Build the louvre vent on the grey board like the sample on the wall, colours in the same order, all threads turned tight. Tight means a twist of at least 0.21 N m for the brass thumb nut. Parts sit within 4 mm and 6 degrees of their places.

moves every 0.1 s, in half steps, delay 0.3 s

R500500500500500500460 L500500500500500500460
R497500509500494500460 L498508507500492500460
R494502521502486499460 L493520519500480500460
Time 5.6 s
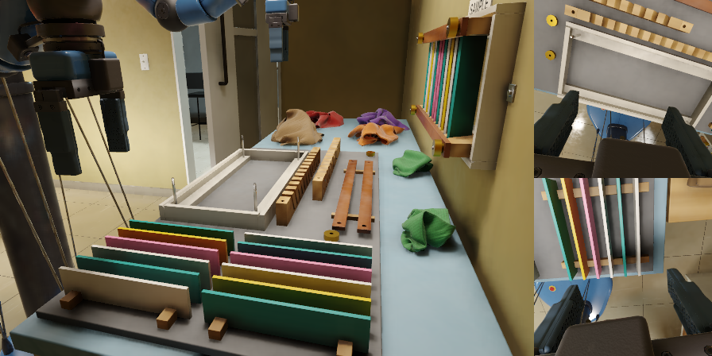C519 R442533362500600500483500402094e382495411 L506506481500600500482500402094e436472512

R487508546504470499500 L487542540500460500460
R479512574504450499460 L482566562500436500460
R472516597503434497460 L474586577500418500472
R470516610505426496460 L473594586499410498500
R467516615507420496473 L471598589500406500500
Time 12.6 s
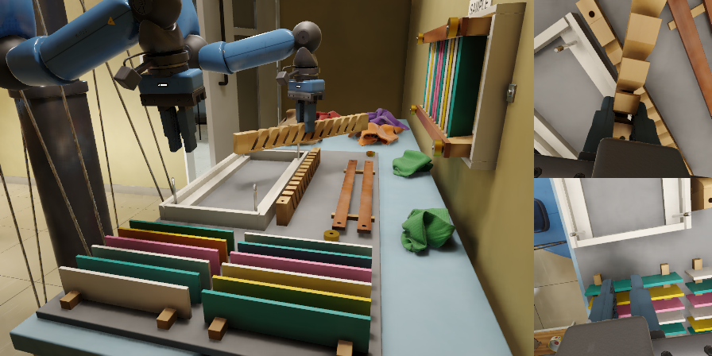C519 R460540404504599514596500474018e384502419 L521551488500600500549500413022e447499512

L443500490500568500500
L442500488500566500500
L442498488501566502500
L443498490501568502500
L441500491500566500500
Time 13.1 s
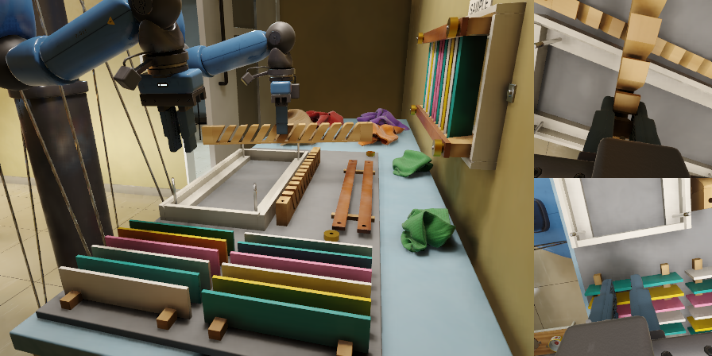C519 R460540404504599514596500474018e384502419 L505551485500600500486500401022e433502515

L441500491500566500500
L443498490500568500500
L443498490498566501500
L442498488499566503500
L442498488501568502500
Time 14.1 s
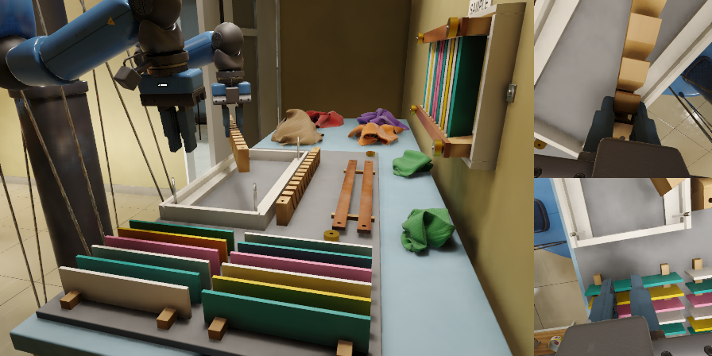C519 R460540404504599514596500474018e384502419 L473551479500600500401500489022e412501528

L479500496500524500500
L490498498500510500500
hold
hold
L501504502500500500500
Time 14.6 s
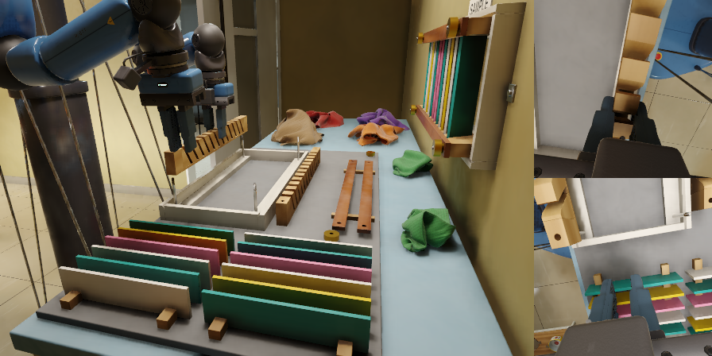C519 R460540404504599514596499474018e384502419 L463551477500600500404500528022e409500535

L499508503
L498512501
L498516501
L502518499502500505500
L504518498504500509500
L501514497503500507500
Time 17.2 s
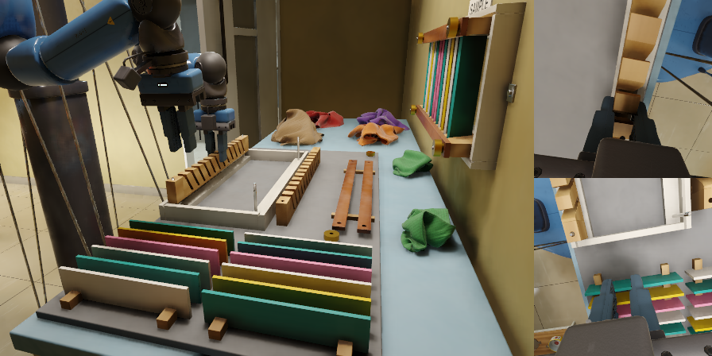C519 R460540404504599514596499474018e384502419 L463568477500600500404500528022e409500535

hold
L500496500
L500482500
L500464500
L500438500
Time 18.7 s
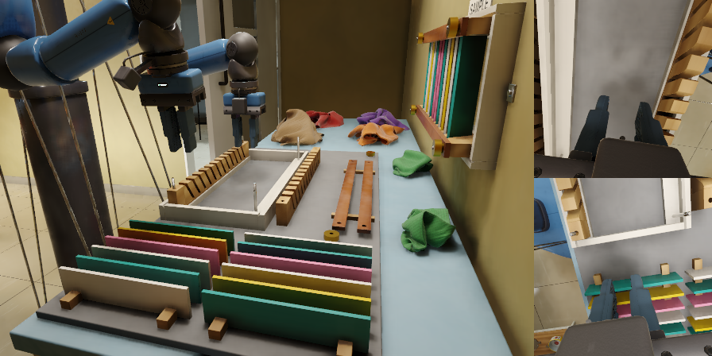C519 R460540404504599514596499474018e384502419 L486557472499600500404499528032e422502520

L591514480
L569510483
L544504490
L520502496
L504500500
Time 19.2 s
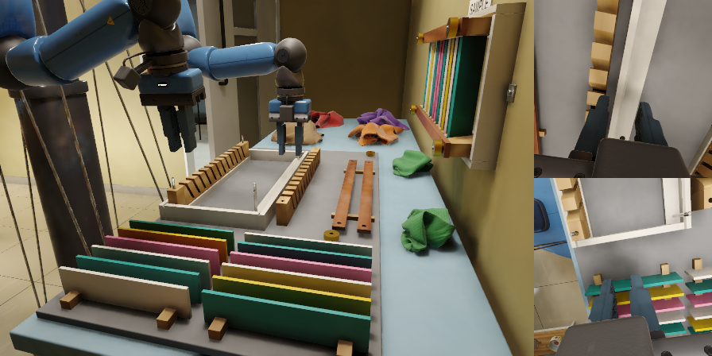C519 R460540404504599514596499474018e383502419 L513562466499600500404499528032e445499507

hold
hold
hold
hold
L499510498
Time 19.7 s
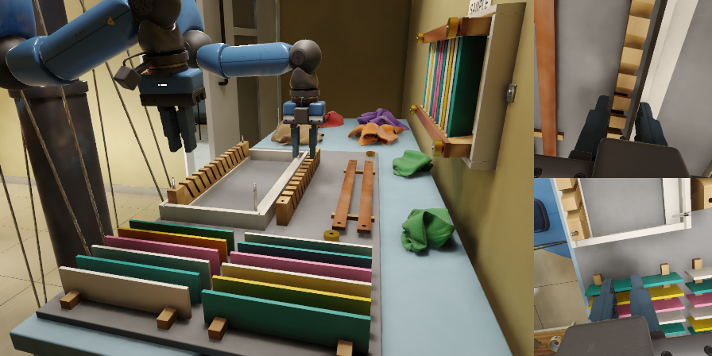C519 R460540404504599514596499474018e384502419 L519562465499600500404499528032e450497504

L499520498
L500530500
L500538500499500498500
L498534501
L498524501
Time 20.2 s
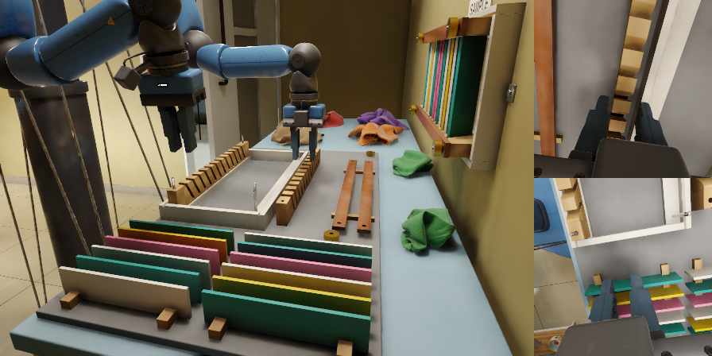C519 R460540404504599514596500474018e384502419 L519565465500600500404500528032e450497504

L500512500
hold
hold
L498500501500500500468
hold
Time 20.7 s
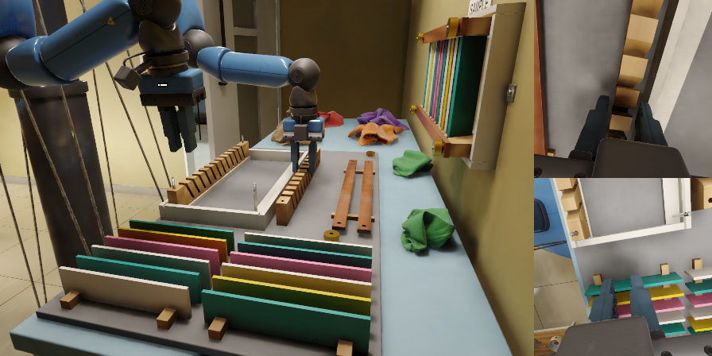C519 R460540404504599514596499474018e384502419 L519572465500600500404500528032e451496504

hold
hold
hold
hold
hold
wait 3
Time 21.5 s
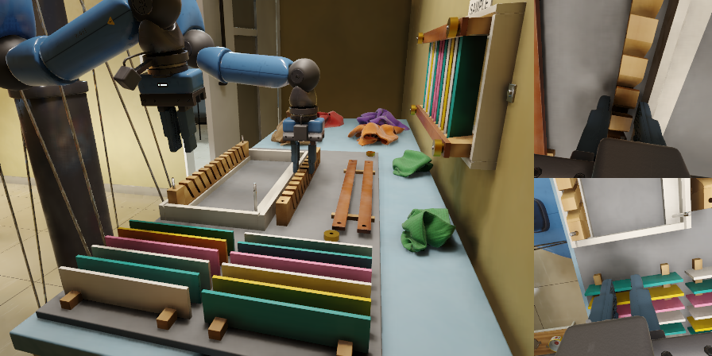C519 R460540404504599514596499474018e384502419 L519572465500600500404500528023e451496504

L500496500
L500486500
L500468500
L500442500
L498420501
L489410500
L476414500
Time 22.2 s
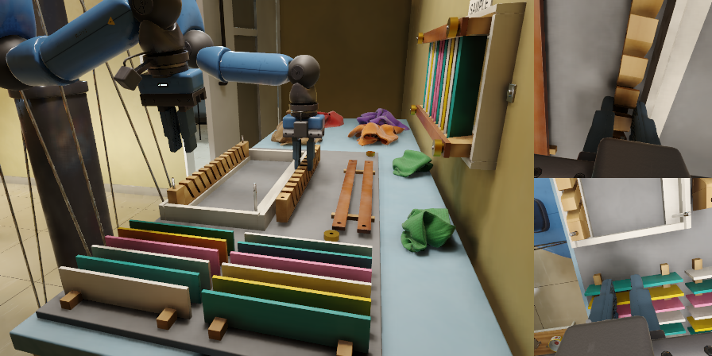C519 R460540404504599514596500474018e384502419 L519569465500600500404500528022e450497504

L456440500
L441468500
L450492500
L467504499
L485506500
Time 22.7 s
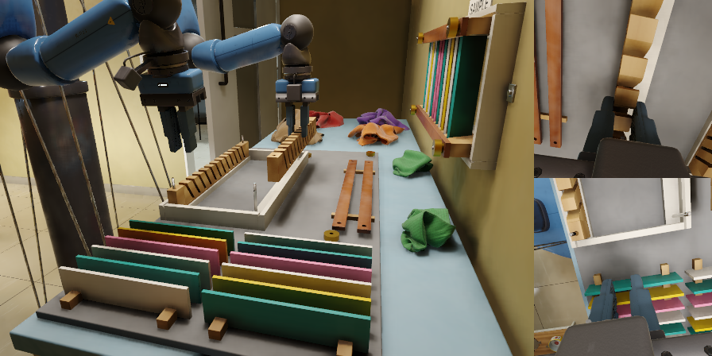C519 R460540404504599514596500474018e384502419 L514548465501600500404501528022e445498506

hold
hold
hold
L499502498
L499508498501500502500
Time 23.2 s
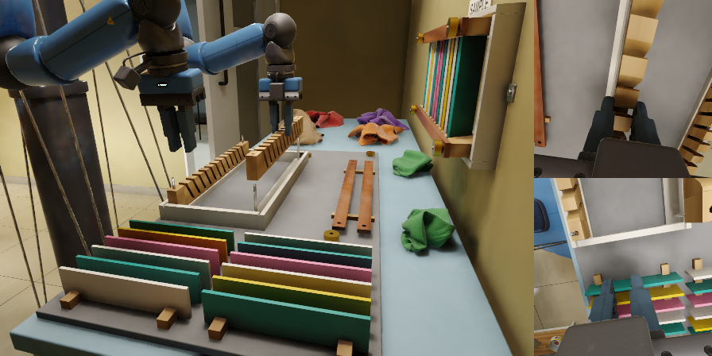C519 R460540404504599514596499474018e384502419 L506548465500600500404500528022e439500509

L500512500
L500516500
L502518499500500504500
L503518497502500510500
L504514498
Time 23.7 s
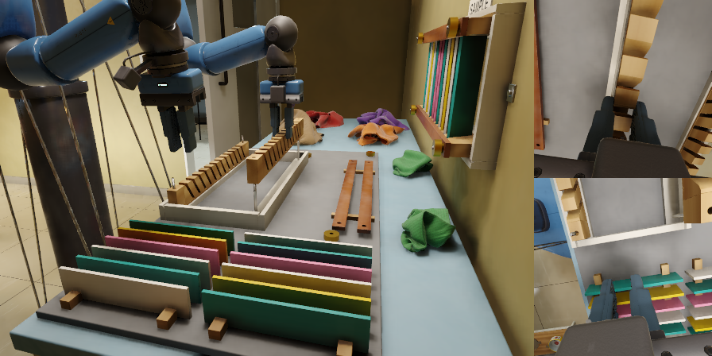C519 R460540404504599514596499474018e384502419 L506550465499600500404499528022e440500508

L502510499
L502504504
L502502505
hold
hold
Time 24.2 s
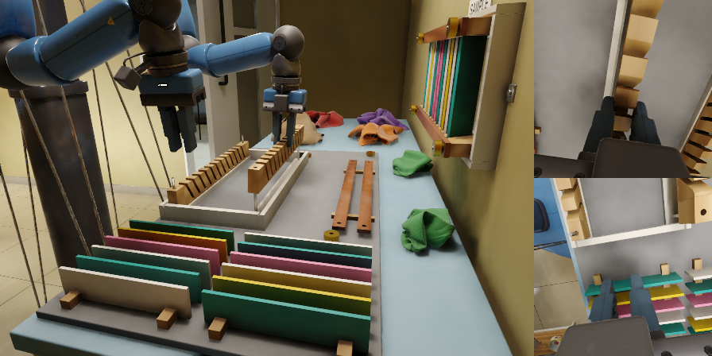C519 R460540404504599514596499474018e384502419 L506555464494600502404494528022e443499507

L500504500498500496500
L497506499497500493500
hold
hold
hold
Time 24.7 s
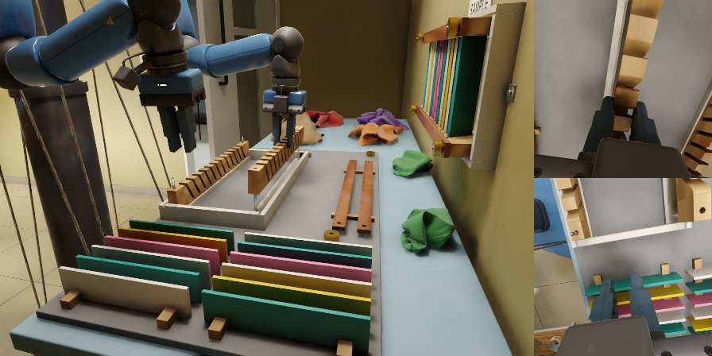C519 R460540404504599514596499474018e384502419 L506556465496600501404495528022e442499508

hold
hold
hold
L497498499
hold
hold
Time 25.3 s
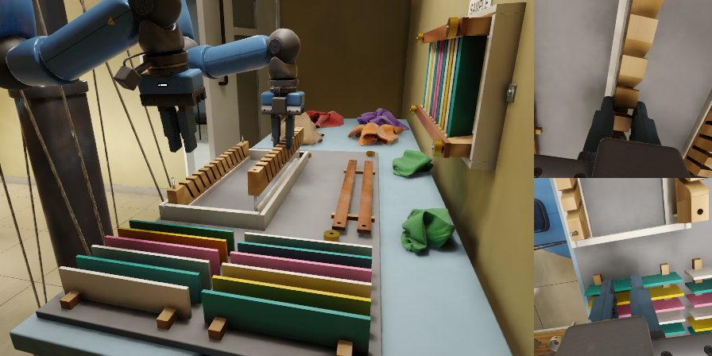C519 R460540404504599514596500474018e384502419 L506556465498600500404498528022e440500508

hold
L500514500
L498530501501500497500
L498544501
L498550501499500498500
L500540500
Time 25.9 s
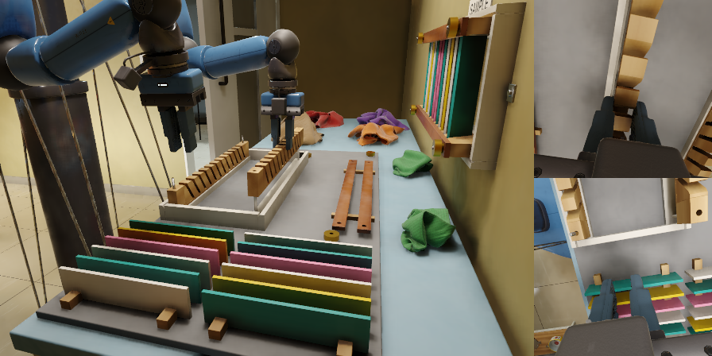C519 R460540404504599514596499474018e384502419 L506558465498600500404498528022e440500508

L500526500499500498510
L498512501
hold
hold
hold
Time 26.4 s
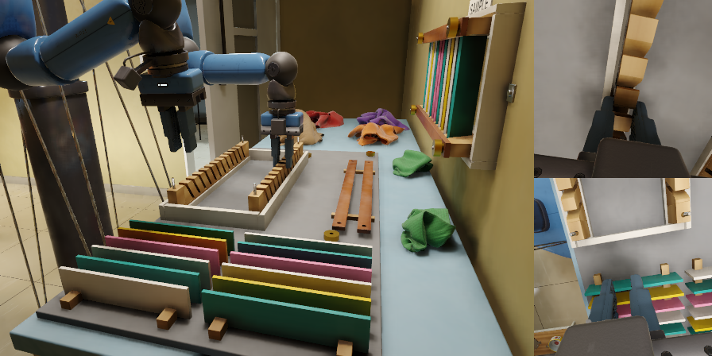C519 R460540404504599514596500474018e384502419 L506569465500600500404500528022e440500509

hold
R500500500500502500500 L500496500
R497506497499512503500 L500484500
R492514492500526504500 L500466500
R485526487499548507500 L501438502
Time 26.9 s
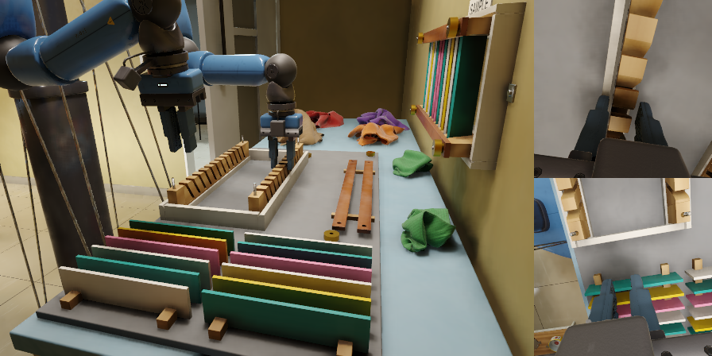C519 R460540404504599514596500474018e384502419 L506569465500600500404500528032e440500509

R478538484496570511500 L505416507
R471546480494586511500 L518414527
R470548476493596510500 L531426552
R470550476493598510500 L548450575
R469550479492598508500 L561472594
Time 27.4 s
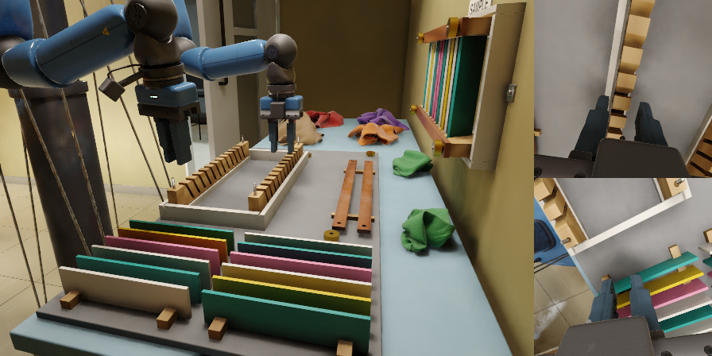C519 R457546401503599511581504441018e381501420 L506556465500600500404500528032e439500509

R471546480493592505500 L565482603
R474542481493580505500 L565486605
R483530486495558504500 L565486603
R490516491496536502500 L564486601
R494508496498516501500 L561486594
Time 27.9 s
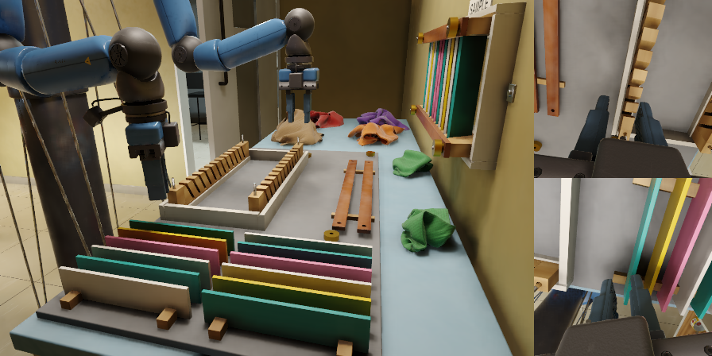C519 R449560395501600503503503400018e374500424 L520544487500600500404500528032e445499512

L554488583
L537490560
L522494536
R500498500 L509498516
L502498504
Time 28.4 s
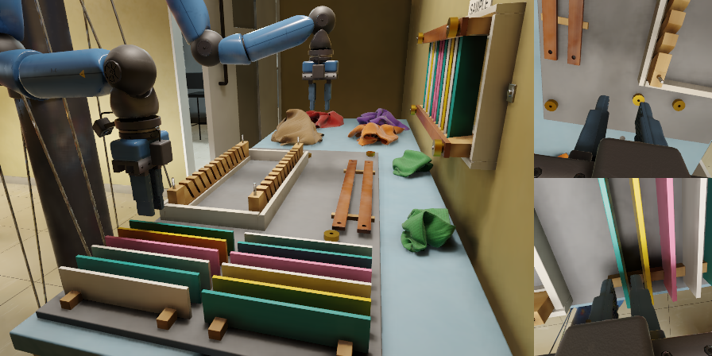C519 R446565393500600500472500404018e373499425 L536540513500600500404500528032e458495518

hold
hold
R500510500
R498522501
R498532501
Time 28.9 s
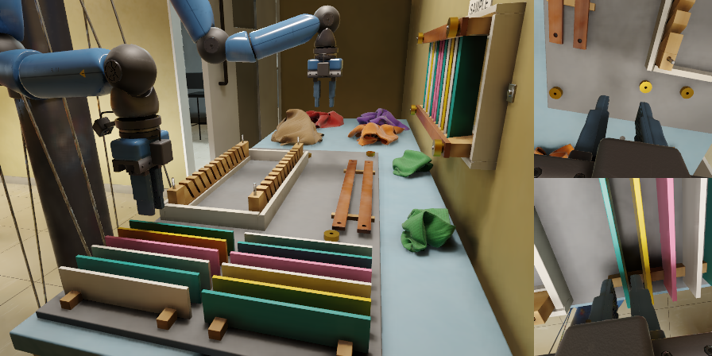C519 R446565393500600500472500404018e373499425 L539539518500600500404500528032e461494519

R498536501
R500532500
R500524500499500498500
R500512500
hold
